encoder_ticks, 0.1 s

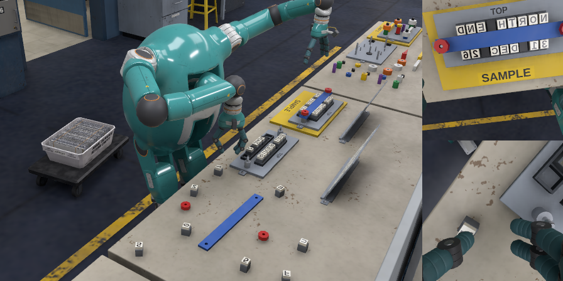R joints 87 55 -66 122 90 -92 31, 370 -113 91, 0 -1 -100, 57 82 0, 35, tips 0 -27 146, 12 25 147, -12 25 146. L joints -25 93 62 106 -76 114 -73, 276 517 248, 1 0 -100, 3 -100 0, 126, tips 0 75 145, 12 -74 147, -12 -74 147. Torso joints 470. Base. Camera 1284 -1199 954, -58 63 -51, 72 70 4
3041,2674,1294,3439,3071,1002,2395,35,0,-27,146,12,25,147,-12,25,146,1767,3109,2757,3258,1182,3343,1222,126,0,75,145,12,-74,147,-12,-74,147,470,0,0,2048

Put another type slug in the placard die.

3019,2729,1306,3451,3076,1006,2589,35,0,-27,145,12,25,147,-12,24,146,1767,3109,2756,3258,1182,3343,1222,126,0,75,145,12,-74,147,-12,-74,147,470,0,0,2048
